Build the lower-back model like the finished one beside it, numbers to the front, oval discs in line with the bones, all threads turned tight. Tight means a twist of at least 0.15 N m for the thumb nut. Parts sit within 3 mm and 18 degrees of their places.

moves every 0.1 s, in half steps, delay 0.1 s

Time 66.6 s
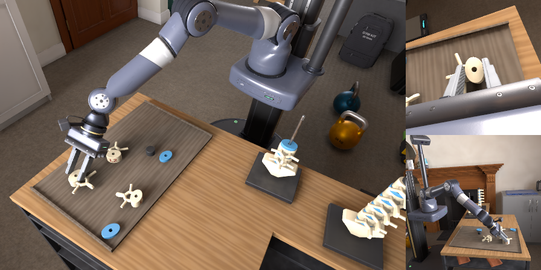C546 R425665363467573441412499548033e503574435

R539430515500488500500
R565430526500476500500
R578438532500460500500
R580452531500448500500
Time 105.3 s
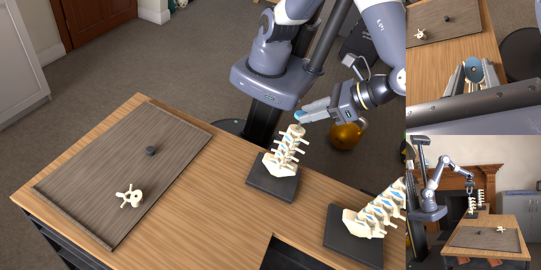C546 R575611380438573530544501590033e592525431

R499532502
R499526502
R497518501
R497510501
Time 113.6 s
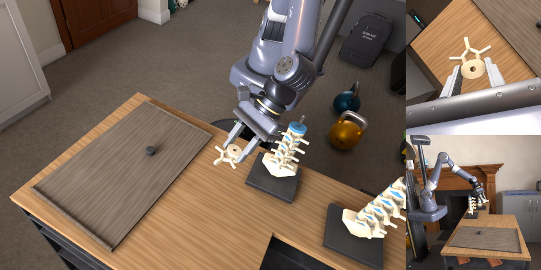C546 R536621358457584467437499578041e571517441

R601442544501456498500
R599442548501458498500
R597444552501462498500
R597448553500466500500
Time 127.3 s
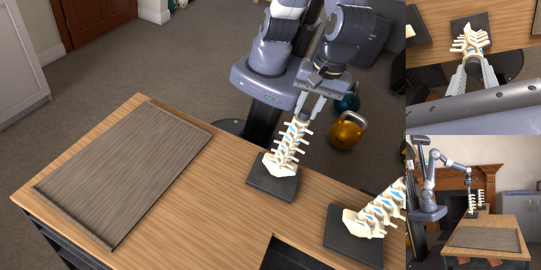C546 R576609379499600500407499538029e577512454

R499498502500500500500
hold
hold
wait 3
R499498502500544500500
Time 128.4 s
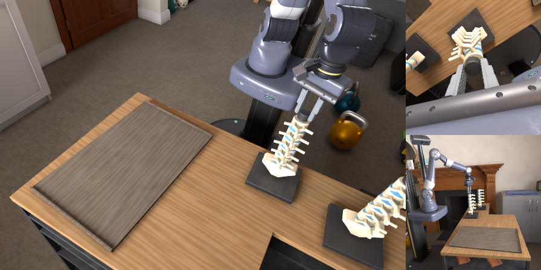C546 R576609379499600500447499585029e577512454

R497498501498608499500
R497498501500606500500
R497498501500606500500
R497498501498606499500
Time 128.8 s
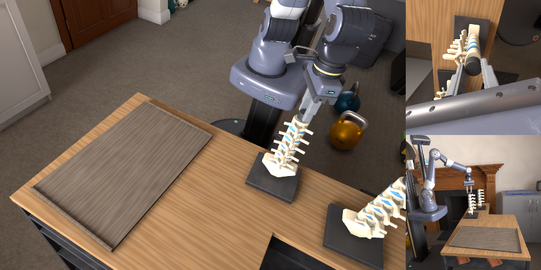C546 R576609379499600500524500597029e577512454

R497498503500604500500
R497498503500608500500
R498498504500606500500
R498498504500606500500
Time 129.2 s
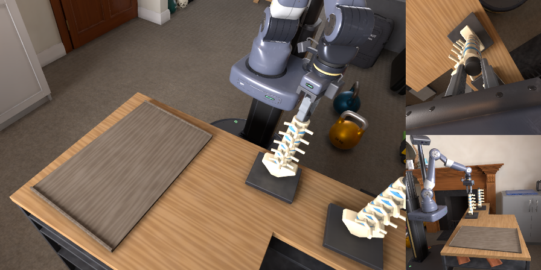C546 R576609379499600500586501551029e577512454

R498498504500606500500
R498498504500606500500
R498498504500608500500
R498498504500606500500
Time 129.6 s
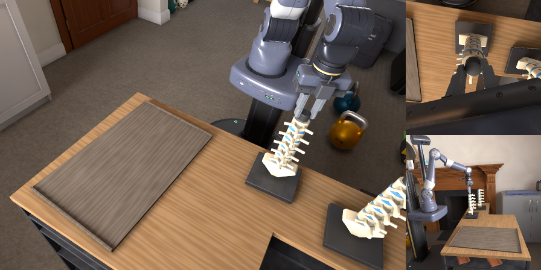C546 R576610379499600499597501474029e577512454

R498498504500606500500
R498498504500606500500
R499498502500606500500
R499498502500608500500
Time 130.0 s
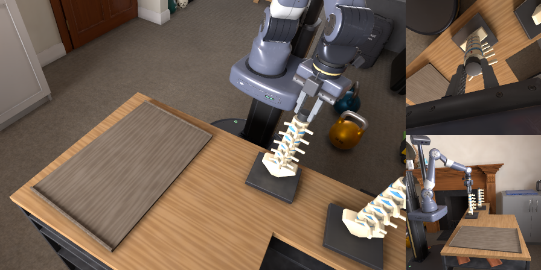C546 R576610379499600500549500413029e577512454

R499498502500608500500
R499498502500608500500
R499498502500608500500
R499498502500606500500
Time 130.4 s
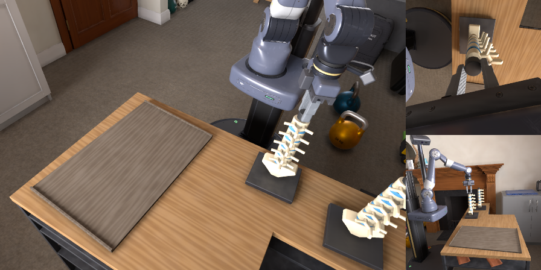C546 R576610379499600500471500404029e577512454

R499498502500606500500
R499498502500608500500
R499498502498592499510
R499500502498516499508
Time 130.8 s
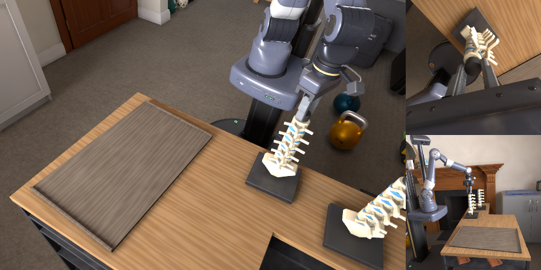C546 R576610379499600500412499453029e577512454

R499500502500438500500
R499500502502400501500
R499500502500394500500
R499500502500394500500
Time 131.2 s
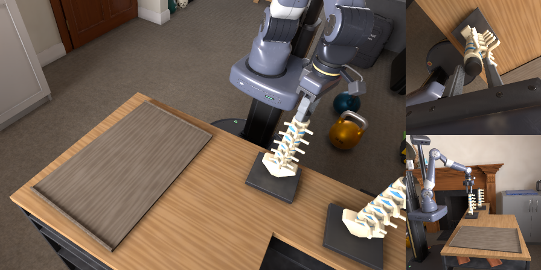C546 R576610379499600500440499420037e577512454

R499498502500392500500
R499498502500392500500
R497500501500394500500
R497500501500394500500
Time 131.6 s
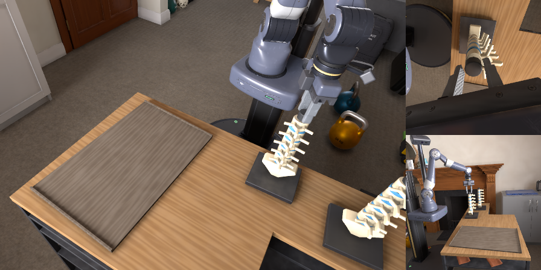C546 R576610379499600500516500401037e577512454

R499500502500394500500
R499498502500392500500
R499498502500394500500
R499498502500394500500
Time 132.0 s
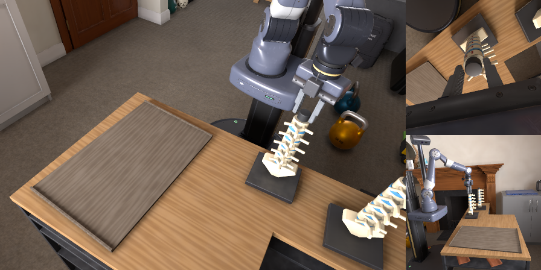C546 R576610379499600500582501443037e577512454

R499500502500392500500
R499500502500392500500
R499498502500394500500
R499498502500392500500
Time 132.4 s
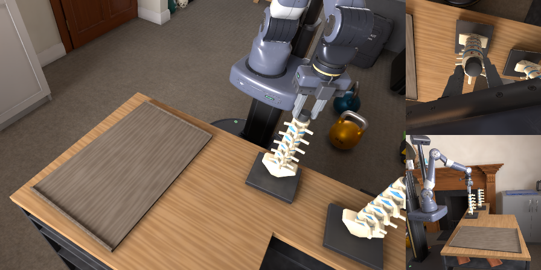C546 R576610379499600500598501519037e577512454

R499500502500394500500
R499500502500394500500
R499498502500396500500
R499498502500396500500
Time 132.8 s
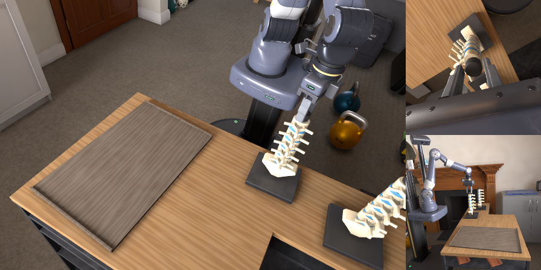C546 R576610379499600500554500584037e577512454

R499498502500394500500
R499500502500392500500
R499500502498394499500
R499500502498394499500
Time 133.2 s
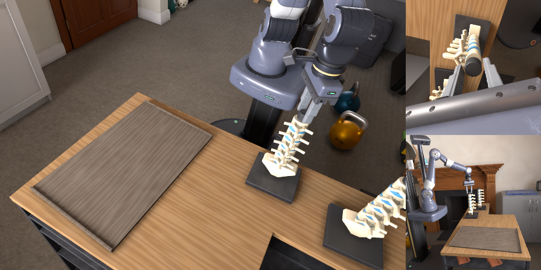C546 R576610379499600500477500597037e577512454

R499498502499394502500
R499498502499392502500
R499498502500400500463
R497498501500432500500
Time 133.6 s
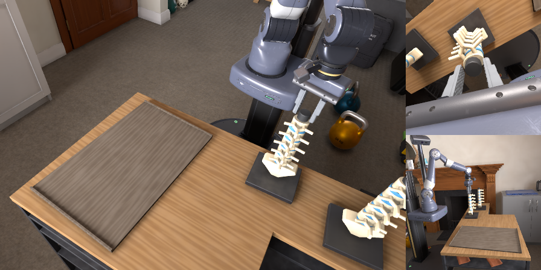C546 R576610379499600499414499551037e577512454

R497500501500468500500
R499500502500488500500
hold
hold
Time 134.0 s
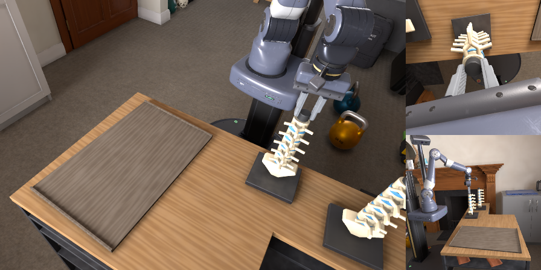C546 R576610379499600500405499530029e577512454

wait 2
R499500502500544500500
R499500502500590500500
R499500502500606500500
R499500502500608500500
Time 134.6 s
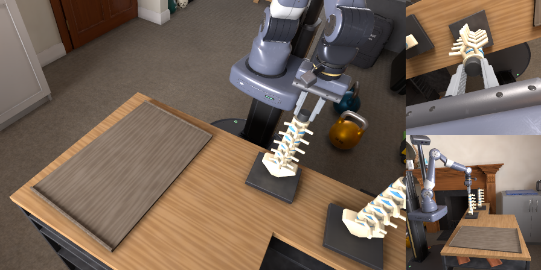C546 R576610379499600500425499567029e577512454

R499500502498608499500
R499500502498606499500
R499500502500608500500
R499500502498608499500
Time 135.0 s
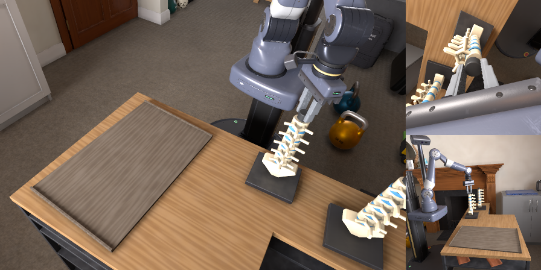C546 R576610379499600500497500600029e577512454

R499500502498608499500
R499500502498610499500
R499500502498610499500
R499500502498610499500
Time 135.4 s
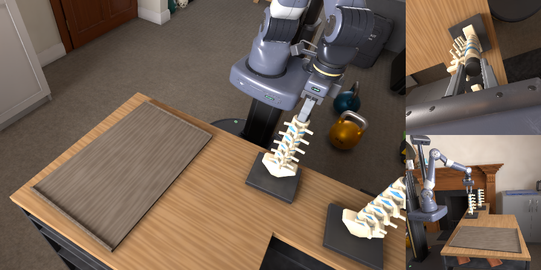C546 R576610379499600500570501571029e577512454

R499500502498610499500
R499500502500608500500
R499500502500606500500
R499500502498608499500
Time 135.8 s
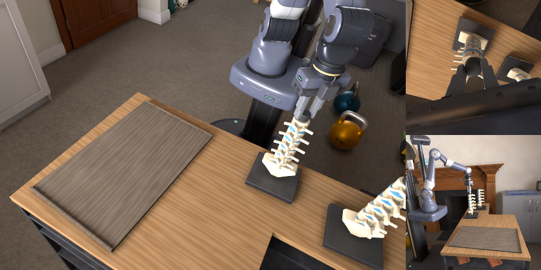C546 R576610379499600500600501498029e577512454

R499500502498608499500
R499500502500610500500
R499500502501610498500
R499500502499608497500
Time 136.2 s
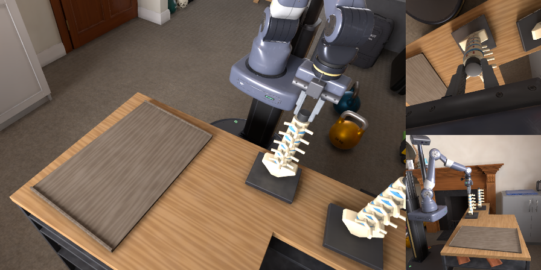C546 R576610379499600499567501426029e577512454

R499500502498608499500
R499500502500608500500
R499500502498608499500
R499500502498610499500
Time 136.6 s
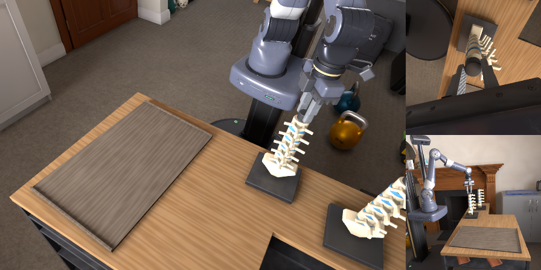C546 R576610379499600500493500400029e577512454

R499500502500608500500
R499500502500608500500
R499500502498608499500
R499500502498592499510
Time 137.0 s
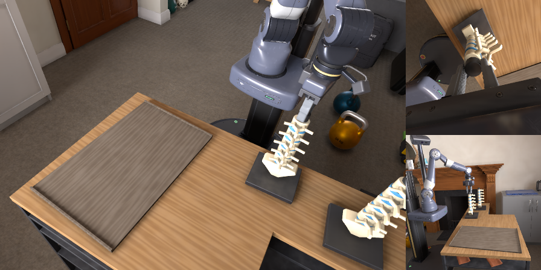C546 R576610379499600500422499437029e577512454

R499500502500516500509
R499500502500438500500
R497498501500400500500
R497498501500394500500
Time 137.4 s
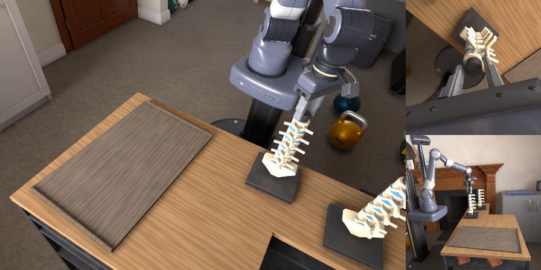C546 R576610379499600500425499434038e577512454

R499498502500394500500
R499498502500392500500
R499500502500394500500
R499500502500394500500
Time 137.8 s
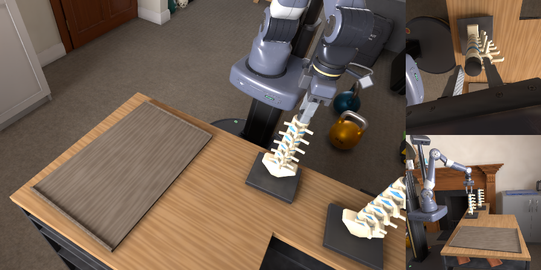C546 R576610379499600500496500400038e577512454

R499498502500394500500
R499498502500392500500
R499498502500392500500
R499500502500394500500
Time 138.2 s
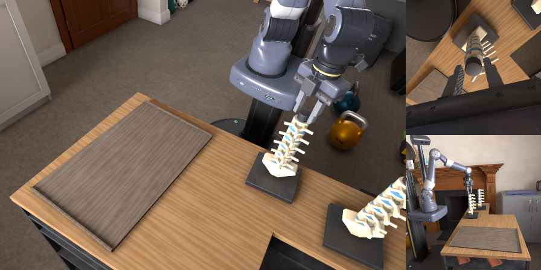C546 R576610379499600500569501428038e577512454

R499500502500394500500
R499500502500394500500
R499498502500392500500
R499498502500392500500
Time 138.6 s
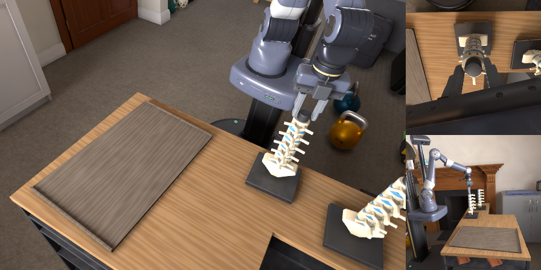C546 R576610379499600499600501499038e577512454

R499498502500394500500
R497500501500394500500
R497500501500392500500
R499498502500394500500
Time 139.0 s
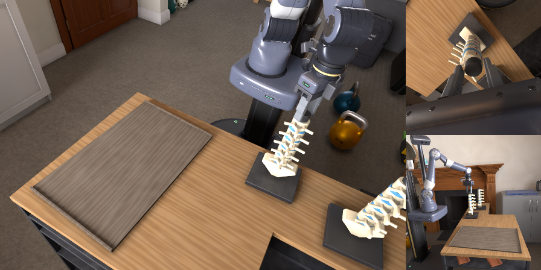C546 R576610379499600499570501571038e577512454

R499498502500394500500
R499498502500394500500
R499500502499394502500
R499500502499392502500
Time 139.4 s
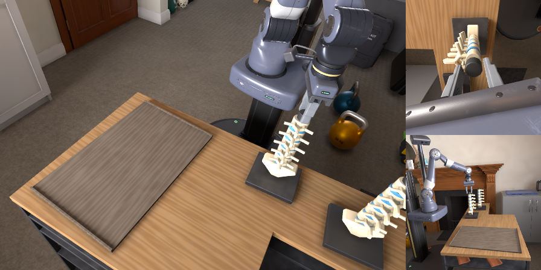C546 R576610379499600500498500600038e577512454

R499498502500392500500
R499498502500394500500
R499500502500392500500
R499500502500398500463
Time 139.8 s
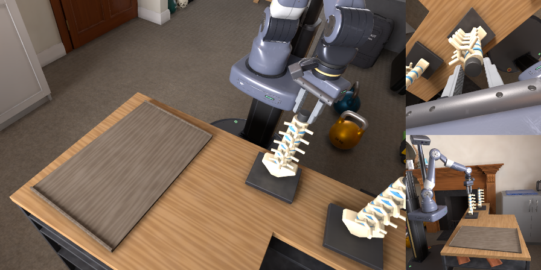C546 R576610379499600500426499568038e577512454

R499498502500432500500
R499498502500466500500
hold
R499498502500498500500
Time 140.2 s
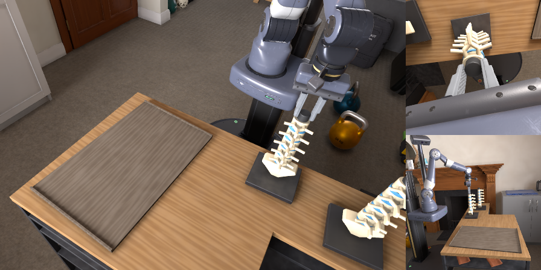C546 R576610379499600500405499530029e577512454

hold
hold
R499498502500544500500
R499498502500590500500
R499498502500608500500
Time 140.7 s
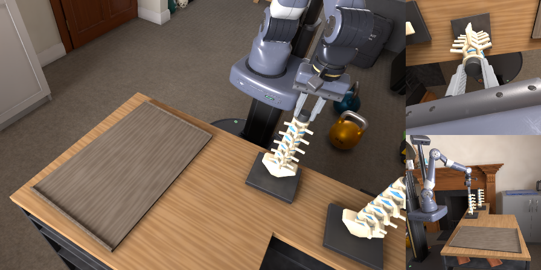C546 R576610379499600500414499550029e577512453

R499498502500608500500
R499498502498608499500
R499498502498608499500
R499498502498610499500
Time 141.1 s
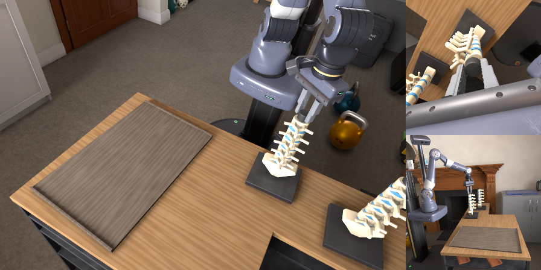C546 R576610379499600500477500597029e577512454

R499498502498608499500
R499498502498608499500
R499498502498610499500
R499498502498608499500
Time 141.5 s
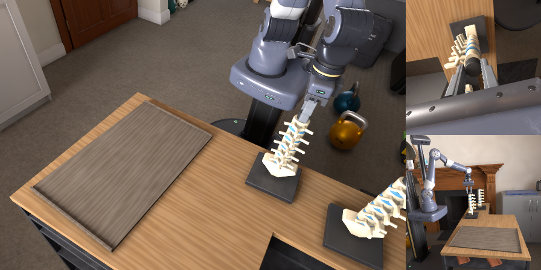C546 R576610379499600500555501583029e577512454

R499498502498606499500
R499498502500608500500
R499498502500610500500
R497498501500608500500
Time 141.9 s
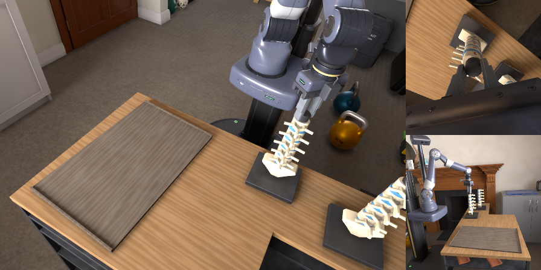C546 R576610379499600500598501518029e577512454

R497498501500608500500
R497498501500608500500
R497498501500608500500
R497498501500608500500
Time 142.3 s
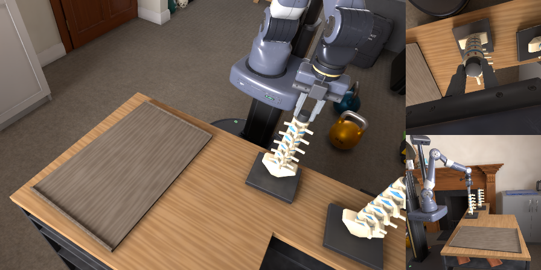C546 R576610379499600500581500441029e577512454

R497498501500608500500
R497498501500608500500
R497498501500608500500
R497498501500610500500
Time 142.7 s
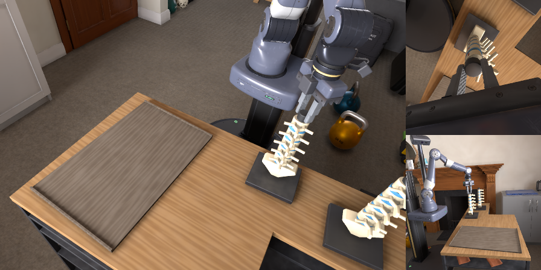C546 R576611379499600500513500401029e577512453

R497498501500608500500
R497498501500608500500
R497498501500608500500
R497498501500608500500
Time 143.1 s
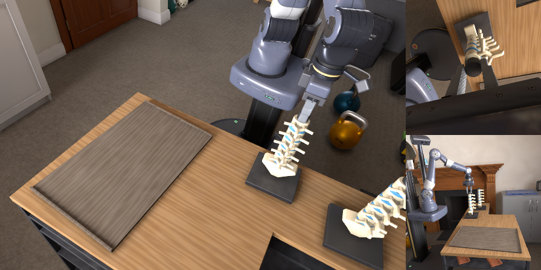C546 R576611379499600500436499423029e577512453

R497498501500592500510
R499498502500516500509
R498498504500438500500
R498500504500402500500
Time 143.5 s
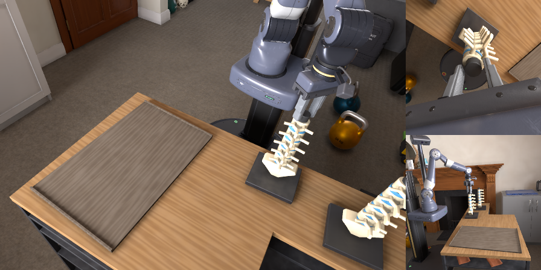C546 R576610379499600500414499449038e577512454

R499500502500394500500
R499500502500392500500
R499498502500392500500
R499498502500394500500
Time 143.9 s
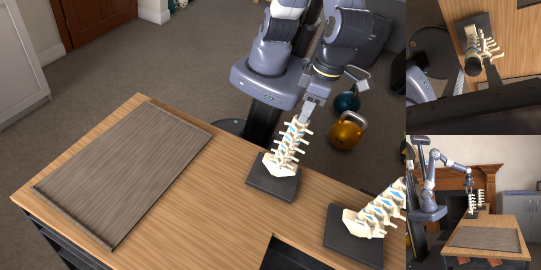C546 R576611379499600500476499403038e577512454

R499498502500394500500
R499500502500394500500
R499500502500392500500
R499498502500396500500
